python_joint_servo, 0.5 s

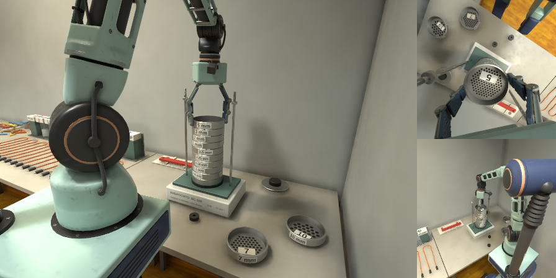R joints 38 14 35 106 -8 63 -39, 458 -55 292, 0 1 -100, -63 78 0, 107. Torso joints 345. Base. Camera -240 -299 465, 90 31 -31, 33 -94 2
arm.servo_j([0.656, 0.241, 0.607, 1.853, -0.147, 1.093, -0.678])
arm.gripper.move(0.107)
torso.move(0.345)
base.move(0.000, 0.000, 0.000)

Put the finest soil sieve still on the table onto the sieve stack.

arm.servo_j([0.655, 0.242, 0.605, 1.855, -0.147, 1.090, -0.669])
arm.gripper.move(0.126)
